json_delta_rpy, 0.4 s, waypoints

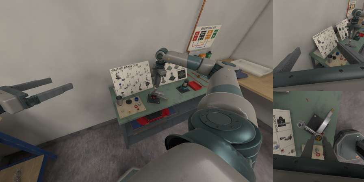R 505 -553 192, -1 0 -100, -95 32 1, 27. L 582 36 436, 50 -82 -28, -84 -53 6, 128. Camera 121 -52 687, 58 -44 -68, -60 -80 0

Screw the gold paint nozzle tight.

{"right": {"position": {"x": 0.2, "y": 0.3, "z": -0.5}, "rotation": {"roll": 0.4, "pitch": -0.2, "yaw": 61.4}}, "left": {"position": {"x": -0.3, "y": 0.1, "z": -0.5}, "rotation": {"roll": -0.1, "pitch": -0.1, "yaw": 0.0}}}
